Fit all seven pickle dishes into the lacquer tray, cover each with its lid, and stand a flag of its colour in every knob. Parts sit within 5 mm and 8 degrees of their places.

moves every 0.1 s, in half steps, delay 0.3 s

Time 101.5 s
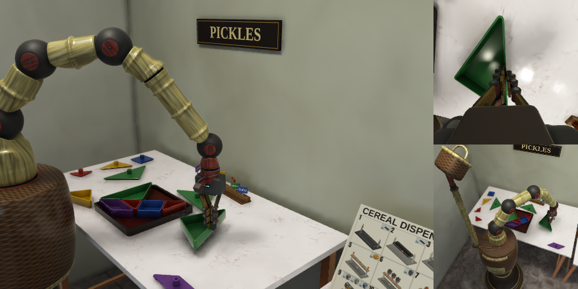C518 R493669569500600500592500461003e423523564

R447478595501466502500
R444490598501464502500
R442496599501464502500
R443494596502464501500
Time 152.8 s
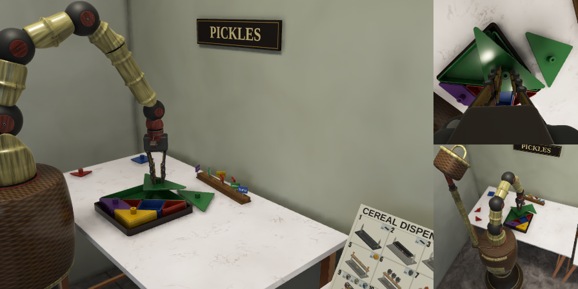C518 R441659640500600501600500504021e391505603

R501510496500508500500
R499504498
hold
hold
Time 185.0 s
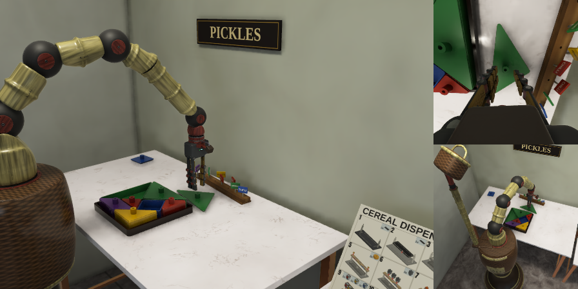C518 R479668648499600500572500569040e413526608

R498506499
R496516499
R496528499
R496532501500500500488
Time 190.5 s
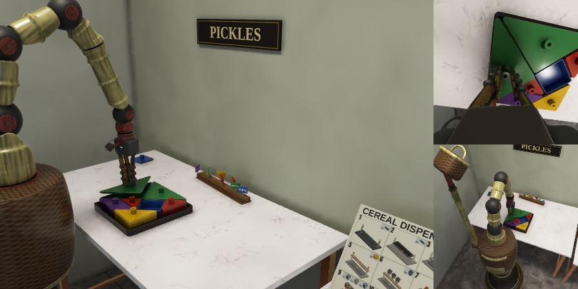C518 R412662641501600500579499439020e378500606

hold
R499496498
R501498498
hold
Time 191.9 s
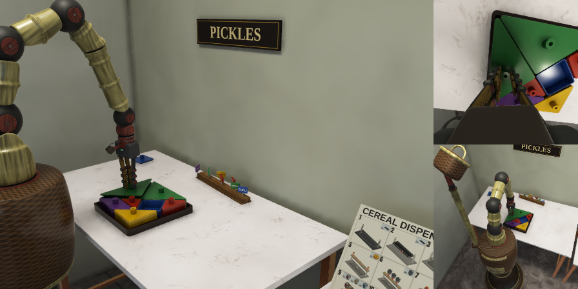C518 R413665640501600500579499438020e379502607

R500504500500500500516
hold
hold
hold
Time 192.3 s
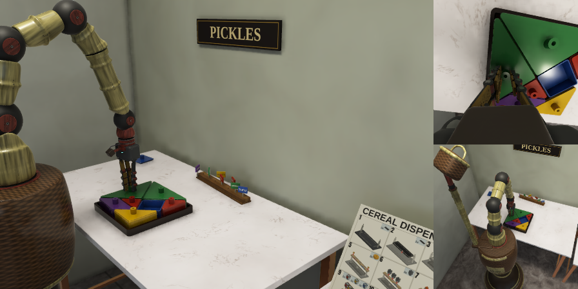C518 R413667640501600500579499438020e380504608

hold
hold
hold
hold
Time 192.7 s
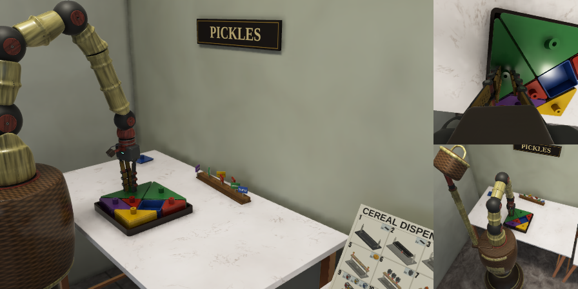C518 R413668640501600500579499438025e381504608

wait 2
R499488498
R499478498
R499464498
R498458499500500500503
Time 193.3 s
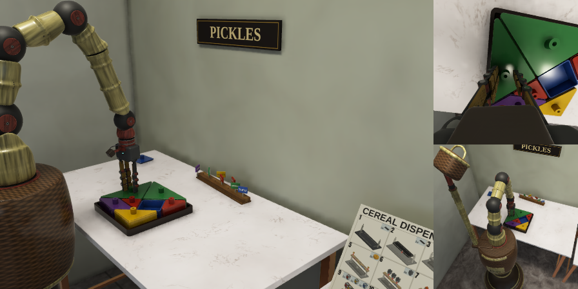C518 R413668640501600500579499438036e381504608

R497468505
R496484518
R496494545500498500500
R493498572502496499500
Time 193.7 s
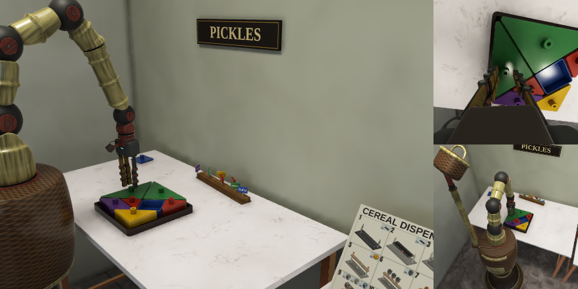C518 R412662640501600500579499438036e378500605

R491498596502494499500
R487496607504494499500
R487494613506492498500
R487496611506492498500
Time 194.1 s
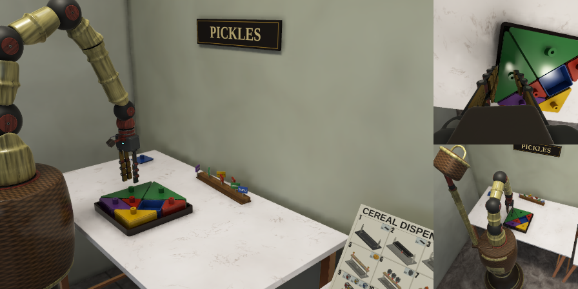C518 R412660649502600501579499439039e376500609

R489496611506490498500
R489498611506490498500
R489496613506488498500
R489496611506488498500
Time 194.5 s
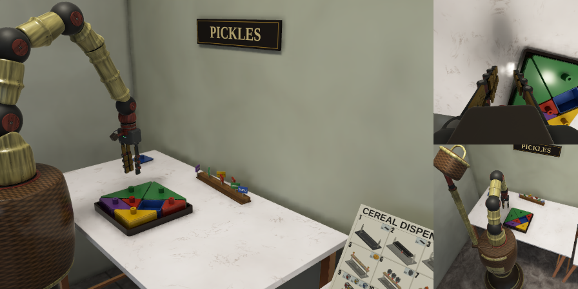C518 R410660673503600503583499444040e374505620

R489496611508490498500
R489498611508490498500
R489496611508490498500
R490496610508490498500
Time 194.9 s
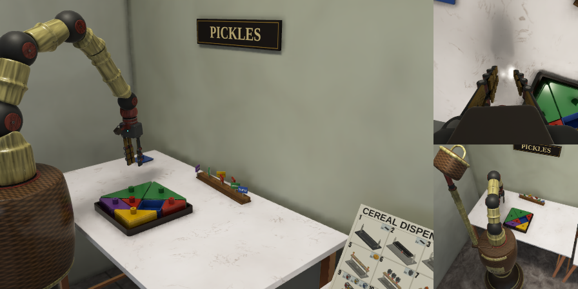C518 R407660697504600505587499450039e372513632

R490496610508490498500
R490496610506490498500
R489496611506490498500
R488496609506492498500
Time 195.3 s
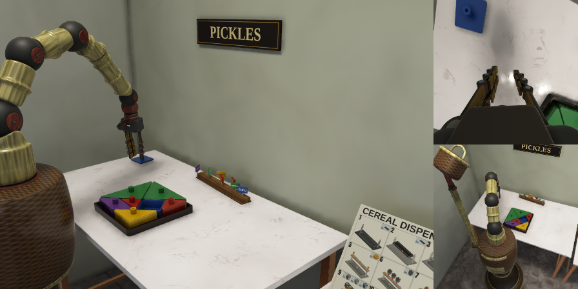C518 R405660722505599509590500457040e370522642

R489496605506492498500
R493496597506494498500
R492504579
R495512559504498499500
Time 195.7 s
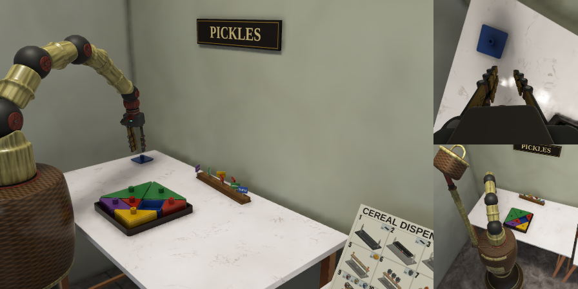C518 R403660746505599512593500463040e368535653

R498522538
R497524521504498501500
R498520509
R500510500
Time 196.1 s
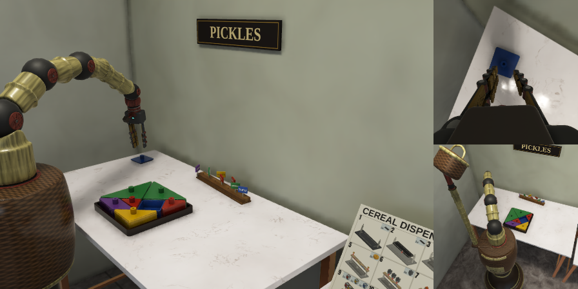C518 R401661764506599514594499466040e367551662

hold
hold
hold
hold
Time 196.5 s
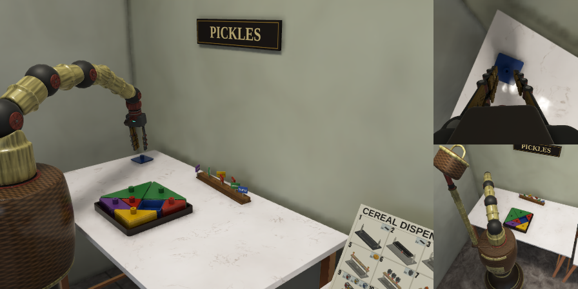C518 R401666768505599515594500467040e367558664

hold
R500496494
hold
hold
hold
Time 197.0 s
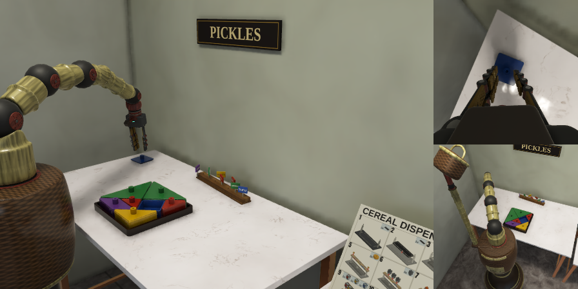C518 R401666768505599515594500467040e367558664

R503504495
R505516495
R505530495
R503534495500500500489
R501528496
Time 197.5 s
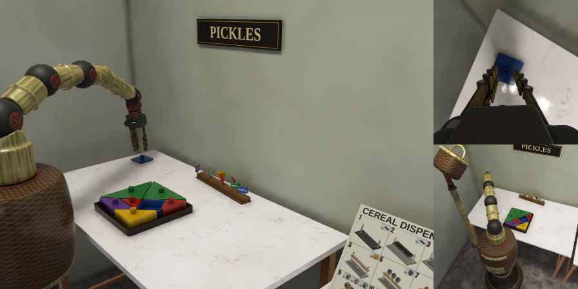C518 R402668767505599515594500467040e368559664

R499518496
R499512496
R499510496
hold
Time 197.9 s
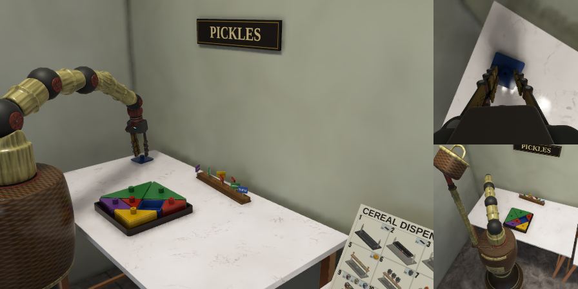C518 R402675767505599515594500467036e368564665

R501500496
hold
R500494494500500500472
R499494496
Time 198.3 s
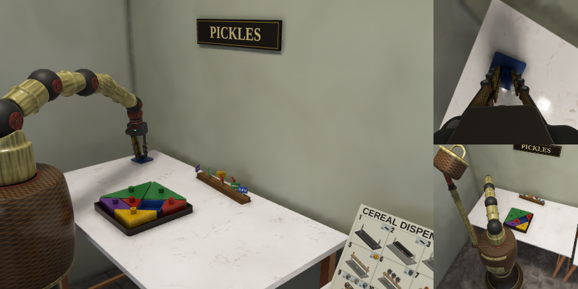C518 R402677767505599515594500467028e368566665

hold
hold
hold
hold
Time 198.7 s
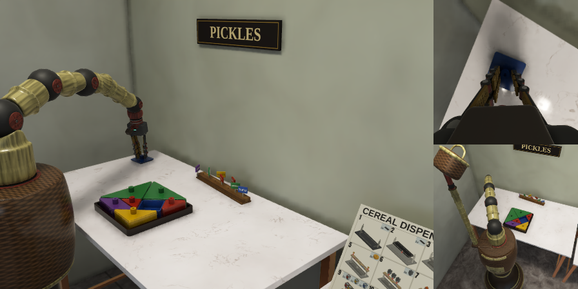C518 R402677767505599515594500467027e368566665

hold
hold
hold
hold
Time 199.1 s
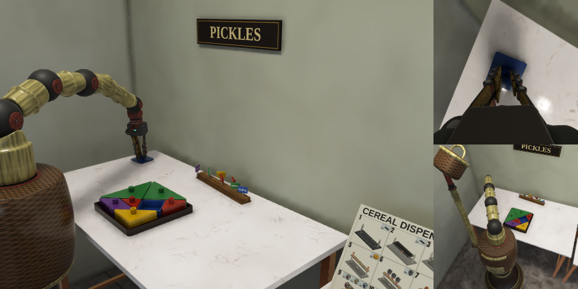C518 R402677767505599515594500467021e368566665

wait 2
R501488487
R504476478
R509454456500498500500
R513436434500494500500
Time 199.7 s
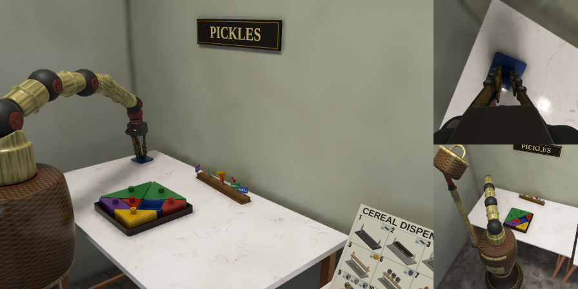C518 R402677767505599515594500467020e368566665

R519426416500492500500
R522428407498492501500
R523440401498490501500
R526454396498486501500
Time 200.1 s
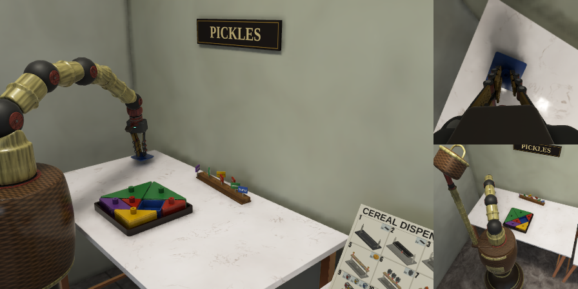C518 R404668758505599516595500469020e369545657

R526472389498484501500
R527486385498486501500
R526494383496486501500
R526496383496484501500
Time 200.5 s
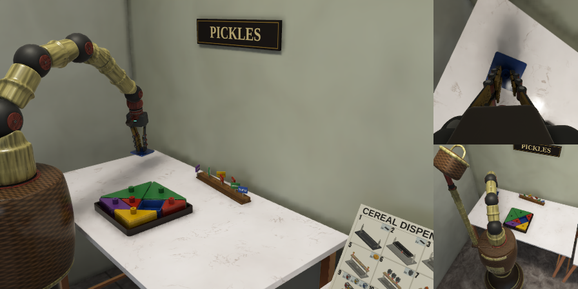C518 R408658739504598517597500476020e371529648

R527496385498484499500
R527496385499486498500
R527496385498486501500
R527496385498484501500
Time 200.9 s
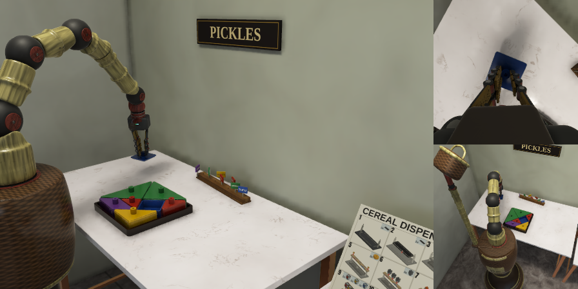C518 R413656716502599516599500487020e375517636

R527498385498484501500
R527496385498486501500
R527496385498486501500
R527496385498486499500
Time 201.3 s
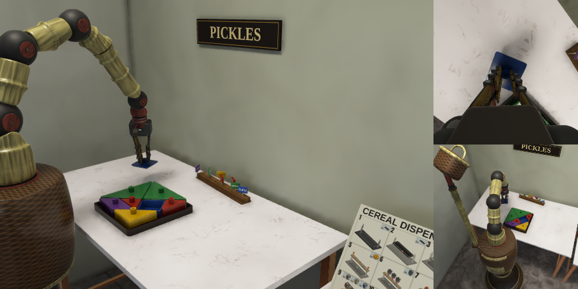C518 R419656689500599517600500500020e379508620

R527498385498486499500
R525496386500484500500
R525498386498484501500
R527496385498486501500
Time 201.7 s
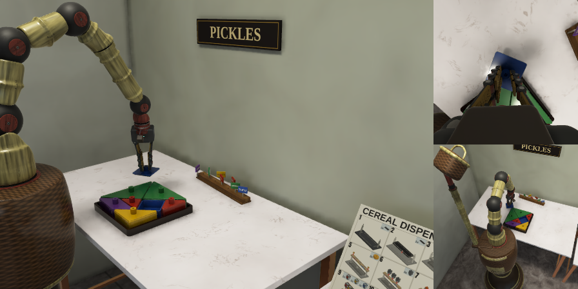C518 R424656668498599516600500509020e381505610

R527496385498486499500
R525498386498486499500
R522498390498486499500
R522498399498488501500
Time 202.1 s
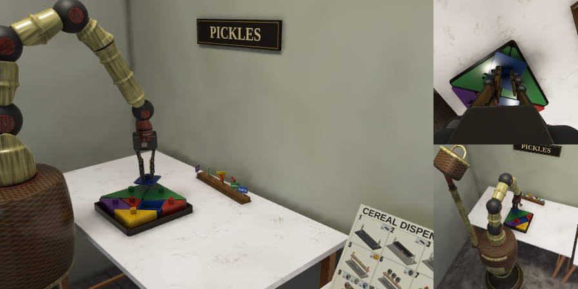C518 R429656644496599517598500520020e384502597

R520498414498492501500
R515502432498494499500
R508512454498496499500
R505522472
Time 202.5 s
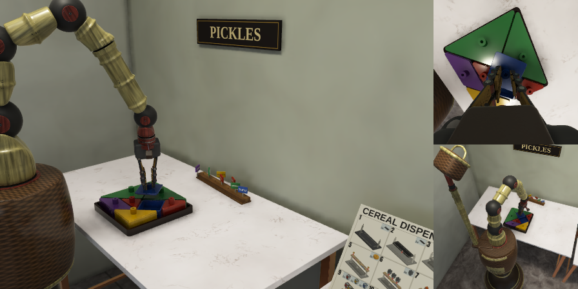C518 R434657621495599516596500529020e387500585

R503520487
R501512496
hold
hold
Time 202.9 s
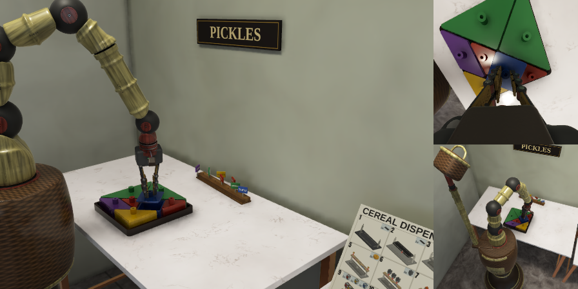C518 R436660610494599515595500532020e389502581

hold
R498496499500498500500
R498498499
R496502501
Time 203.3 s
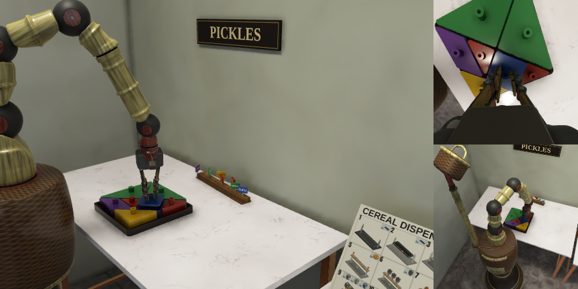C518 R437662610494599515595500532020e390503581

R495504503
R495506503
R496506501
R498508501
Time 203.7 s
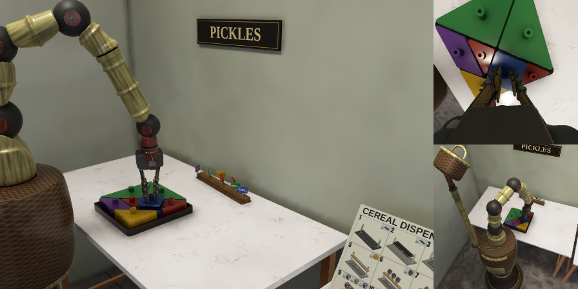C518 R437662610494599515594501533020e391504581

R499508498
R498508499500498500500
R498506499
R498506501
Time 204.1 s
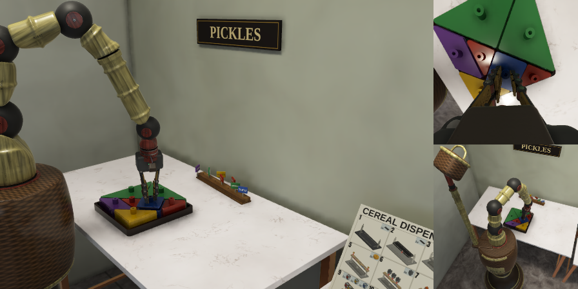C518 R436665610494599515594501533020e392506582

R496504501499500498516
R496502499
hold
hold
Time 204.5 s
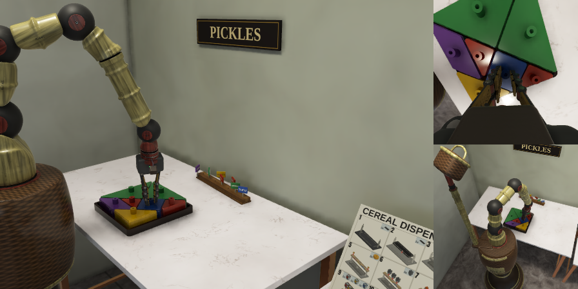C518 R437666610494599515594501534020e393507582

hold
hold
hold
hold
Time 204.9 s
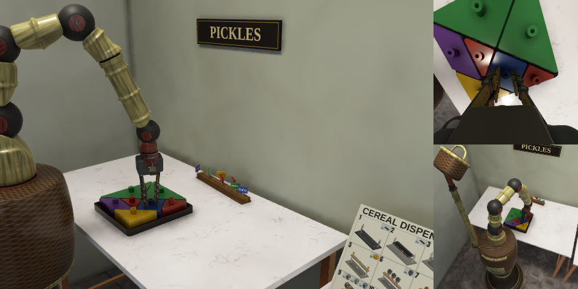C518 R436667610494599515594500534030e393507583

hold
hold
R496496501
R495496503
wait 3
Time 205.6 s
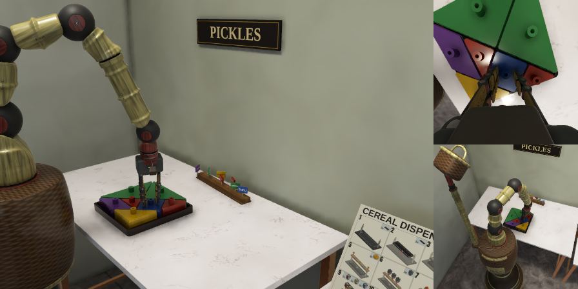C518 R436667610495599515594500534036e393507583

R498490499
R498480499
R498462499
R501450502
R511450511498502501500
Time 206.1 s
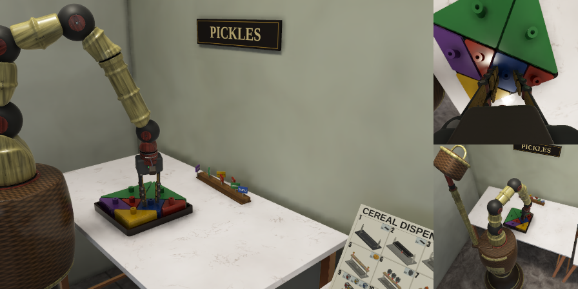C518 R436667611494599515594500534036e393507583

R522462521494504500500
R537476538489504497500
R546490548486506495500
R545498546486506495500
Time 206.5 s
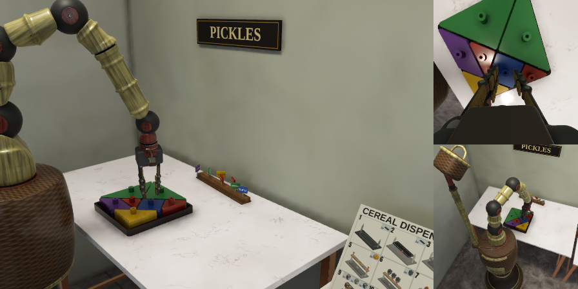C518 R437658611495599514594500533036e389501582

R539498537488506495500
R525494524491506496500
R514494515495504497500
hold
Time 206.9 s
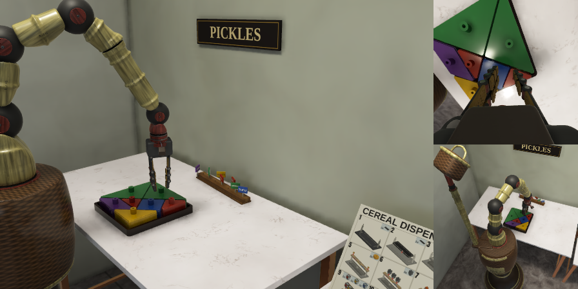C518 R447656620497600505596501529036e392503589

R501496502499500498500
hold
hold
R496498499
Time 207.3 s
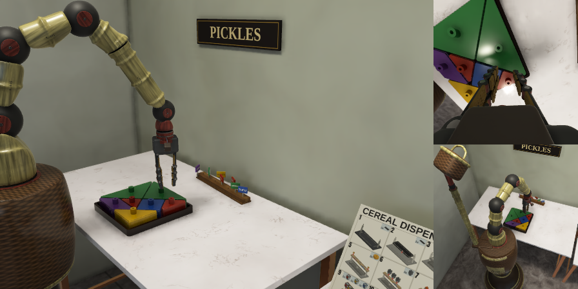C518 R451656624499600500596501527036e394504593

hold
hold
hold
B499496500
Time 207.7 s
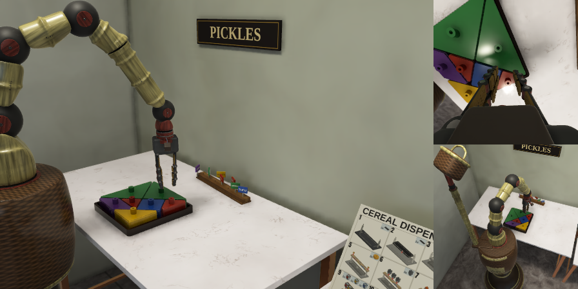C518 R451656624500600500596500527036e394505593

B498486500
B496475500
B494469500
B495471500
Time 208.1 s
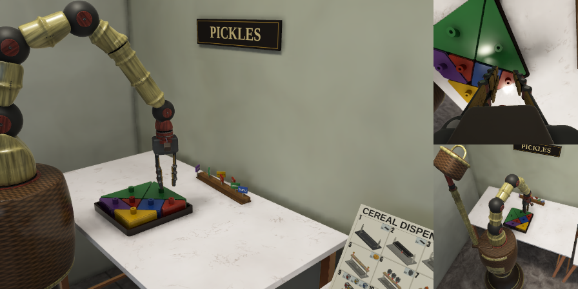C518 R451656623500600500596500527036e394504592

B497482500
hold
hold
hold
